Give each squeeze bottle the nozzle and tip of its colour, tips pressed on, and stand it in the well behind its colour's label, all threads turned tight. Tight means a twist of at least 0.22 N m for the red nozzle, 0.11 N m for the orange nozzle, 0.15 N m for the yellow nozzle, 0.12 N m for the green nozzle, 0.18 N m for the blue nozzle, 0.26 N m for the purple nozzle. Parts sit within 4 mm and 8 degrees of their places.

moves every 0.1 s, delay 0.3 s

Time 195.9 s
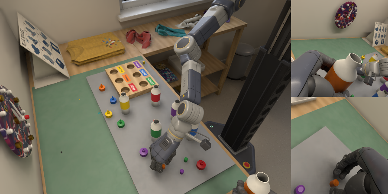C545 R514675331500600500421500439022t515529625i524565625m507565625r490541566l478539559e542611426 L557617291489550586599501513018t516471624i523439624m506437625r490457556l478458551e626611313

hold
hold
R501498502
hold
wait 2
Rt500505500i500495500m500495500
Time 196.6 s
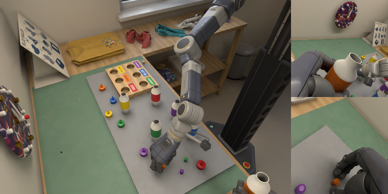C545 R514675331500600500421500439022t515529625i524565625m507565625r490541566l478539559e541611426 L557617291489550586599501513018t516471624i523439624m506437625r490457556l478458551e626611313

hold
Rt500505500i500495500m500495500
Rt500505500i500495500m500495500
Rt500505500i500495500m500495500
Rt500503500i500494500m500494500
Rt500503499i500498499m500498499
Rt500508497i499497498m499497498r500500499
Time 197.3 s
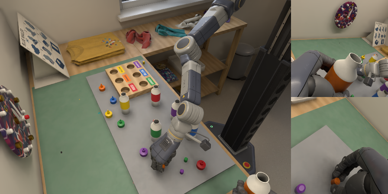C545 R514675331500600500421500439010t515534625i524559626m507559626r490541566l478539559e541611426 L557617291489550586599501513018t516471624i523439624m506437625r490457556l478458551e626611313

Rt501513496i499497498m499496497r500500497l501500497
Rt501513495i499495498m500495497
R500489503t501512496m500494497r500500497
R498472505r500500497l501500498
R492460512i498494498l500500498e482489512
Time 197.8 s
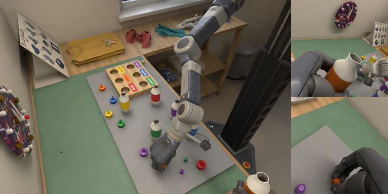C545 R514675331500600500421500439006t515536624i524557625m506557625r490541565l479539558e541611426 L557617291489550586599501513018t516471624i523439624m506437625r490457556l478458551e626611313

R485456524r500500497l500500498e476490522
R477458536r500500497l500500498e474493531
R472465543
R469473547t501511497r500501497l500501498
R468479549
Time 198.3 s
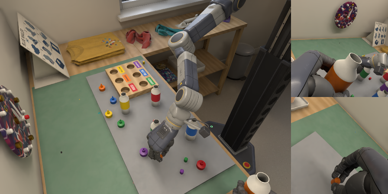C545 R510660336500600500421500439006t515537624i524557625m506557625r490540560l479539555e534608433 L557617290489550586599501513018t516471624i523439624m506437625r490457556l478458551e626611313

R467483550501500500500e487499540
R466486550r499501499l500501499e489498540
R466488551e493500539 Lt501485496
R466490551e497501537
R466492551e499500535
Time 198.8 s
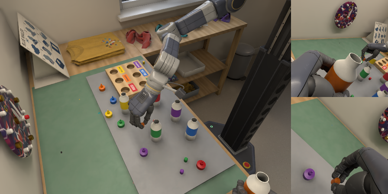C545 R493645361500600500421500439006t515537624i524557625m506557625r491541557l479540552e524608456 L557617291489550586599501513018t516471624i523439624m506437625r490457556l478458551e626611313

R466493551e501499533
R466494551e502499531
R466496551e503499528
R466498552e504499525
R466500551e504497522
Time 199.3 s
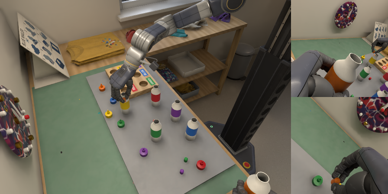C545 R473640389500600500421500439006t515537624i524557625m506557625r490542556l478541551e522608477 L557617291489550586599501513018t515471624i523439624m506437625r490457556l478458551e626611313

R466503551e504497519
R466507551e503497515
R467513549e503499511
R469520547500501501500e502501506
R475529539
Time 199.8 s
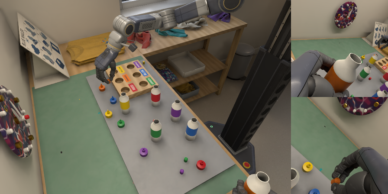C545 R454640417500600500421500439006t515537624i524557625m506557625r490542556l478541551e524607491 L557617291489550586599501513018t515471624i523439624m506437625r490457556l478458551e626611313

R483536527
R491535514
R497527505
R500516502
hold
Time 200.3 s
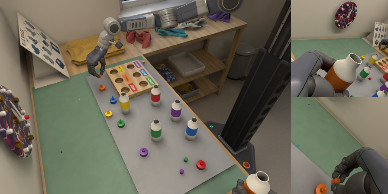C545 R438654440500600500420500440006t515537624i524557625m506557625r490542556l478541551e526609494 L557617291489550586599501513018t515471624i523439624m506437625r490457556l478458551e626611313

R502500500
hold
hold
hold
hold
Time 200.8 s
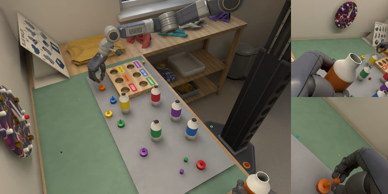C545 R437662441500600500420500440006t515537624i524557625m506557625r490542556l478541551e527612492 L557617291489550586599501513018t515471624i523439624m506437625r490457556l478458551e626611313

R501499500
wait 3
R503501501499500500500
R504503501498500501500
R503505501
R501505501
R501505501
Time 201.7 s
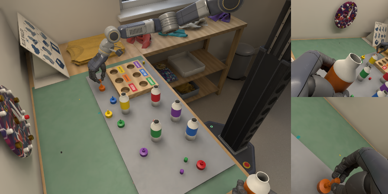C545 R438662441500600500420499440006t515537624i524557625m506557625r490542556l478541551e527612492 L557617291489550586599501513018t515471624i523439624m506437625r490457556l478458551e626611313

R501505501
R501504501
R501504500
R501505500
R501506501
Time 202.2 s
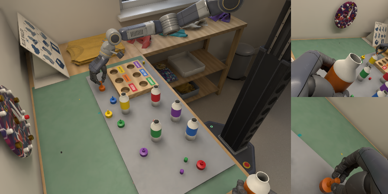C545 R438665441499600499420498440006t515537624i524557625m506557625r490542556l478541551e529614492 L557617291489550586599501513018t515471624i523439624m506437625r490457556l478458551e626611313

hold
hold
hold
R501505501t501517493i499491497m500493497r500501500
R501506501t502522491i498489496m499490496
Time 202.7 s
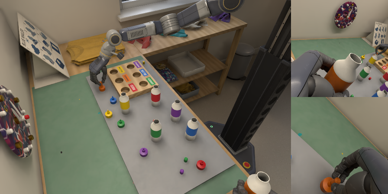C545 R438666441499600499420498440006t515537624i523557625m506557625r490542556l478541551e529614492 L557617291489550586599501513018t515471624i523439624m506437625r490457556l478458551e626611313

R502507500
R502508501
R501509501
R501510501
R501510501
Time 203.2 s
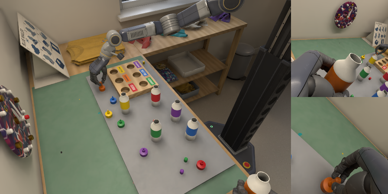C545 R438667441498600498420498440003t515538624i524556625m505556625r490543556l478541551e529615492 L557617291489550586599501513018t515471624i523439624m506437625r490457556l478458551e626611313

R501511501
hold
hold
R501507501
R502504501
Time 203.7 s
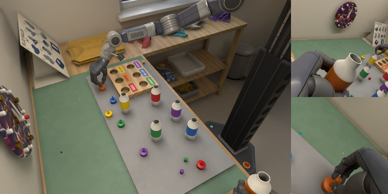C545 R438668441498600498420497440003t515538624i524556625m505555624r490543556l478541551e529615491 L557617291489550586599501513018t515471624i523439624m506437625r490457556l478458551e626611313

R502503501
hold
hold
hold
R501504501t501511496i499495498m500496498
Rt500499500i500499500m500499500
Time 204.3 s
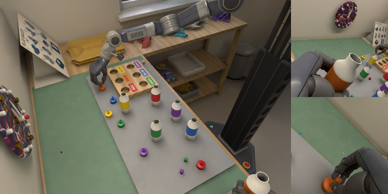C545 R438668441498600499420498440003t515538624i524556625m505555625r490543556l478541551e529615491 L557617291489550586599501513018t515471624i523439624m506437625r490457556l478458551e626611313

Rt500498500i500501500m500501500
Rt500498500i500503500m500503500
Rt500498500i500503500m500504500
hold
hold
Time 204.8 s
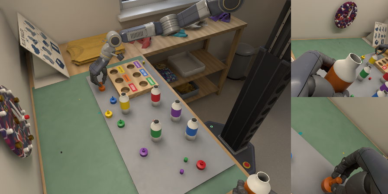C545 R438668441499600499420498440007t515535624i524557625m505556625r490543556l478541551e529615491 L557617291489550586599501513018t515471624i523439624m506437625r490457556l478458551e626611313

Rt500499500i500501500m500501500r500499502l500500503
R501496500m501501500r500498506l500499503
R501490500500500499500i500501500r500500505l501498506e495492501
R500486501t500499500m501501500r500499503
R500485501501500500500r500500502l500500503
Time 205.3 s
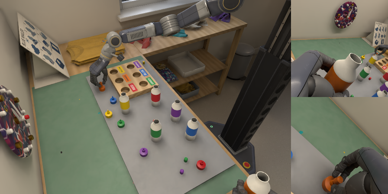C545 R438669441499600499420498440012t515533624i524560625m505560625r490542558l478541553e529615491 L557617291489550586599501513018t515471624i523439624m506437625r490457556l478458551e626611313

R500488500r500500502l500500502 Lt503486496i500506499m499509496
Rr500500502l500500502
Rr500500502
hold
R501499501r500499501
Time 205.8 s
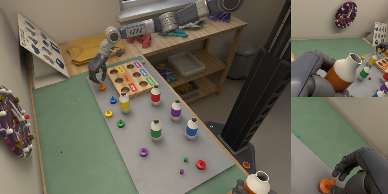C545 R438662441500600500420500440013t515532624i524561625m506561625r490541563l478539558e527612493 L557617291489550586599501513018t516471624i524438625m505437625r490457556l478458551e626611313

Rt500504500i500496500m500496500r500499501
hold
Rt500504500i500495500m500496500
R501500500t500504500i500495500m500496500
Ri500495500m500496500 Lt501486497i499507498m500508497
Rt500503500i500495500m500496500
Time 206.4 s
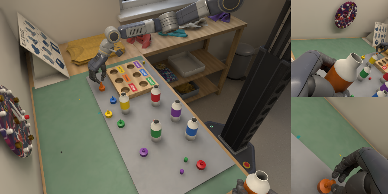C545 R438662441500600500420500440007t515536624i524557625m506558625r490540566l478539559e527612493 L557617291489550586599501513018t516471623i524438625m505437625r490457556l478458551e626611313

Rt500504500m500496500
hold
Rt500501500i499498500m500499500
R501500501t501505498i499496499m500497499r500500499l501500499
R501502501t501510497i498494498m499495498r500500497l501500497
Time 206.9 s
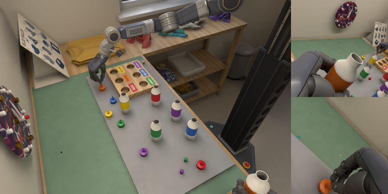C545 R438663440500600500420500440000t515540624i524551626m506552625r490540566l478539559e527612492 L557617291489550586599501513019t516471624i524439625m505437625r490457556l478458551e626611313

R501506501t501508497i499496498m499496498
R501509501t500503499i499499499m500499499r500500497l500500497
R502511500500500499500t501507498i499497499m500498499r500500497l500500498
R502515501i499495499l500500498 L500500501
R502519501t501508497i499496498m500497499r500501498l500501498
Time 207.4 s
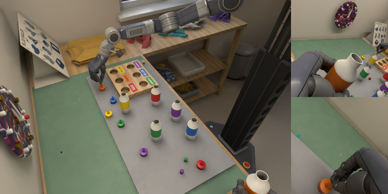C545 R437664441499600500420499440000t515542624i524549625m506549624r490540563l479539557e527612492 L557617291489550586599501513019t516471624i524439625m505437625r490457556l478458551e626611313

R502520500t501509497r500501498
R503523501t501511496i498497498m500497499r500501498l500501498
R503525501
Ri499496498r500501498l500501498
R503517501
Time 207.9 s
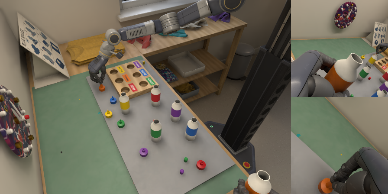C545 R437665441498600499420498440000t515541624i523547625m506548623r490541559l478540554e527613491 L558617291489550586599501512019t516471624i524439625m505437625r490457556l478458551e626611313

R503503501
R503496501r499501499
R502496501i499498499
hold
Rt502508498i499500500m500498500r500501499
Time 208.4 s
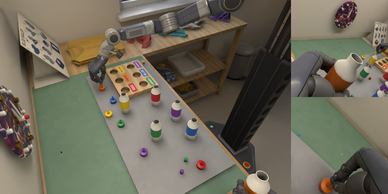C545 R437665440500600500420500440000t514541624i523547624m506549624r490542557l478541552e527613491 L557617291489550586599500513019t516471624i524439625m505437625r490457556l478458551e626611313

Rt502509497i499499499m500498499 Lt500486496i498508497
Rt502510497m499497498
Rm499496498
Rt502512496i499497498
R501500501m500496498
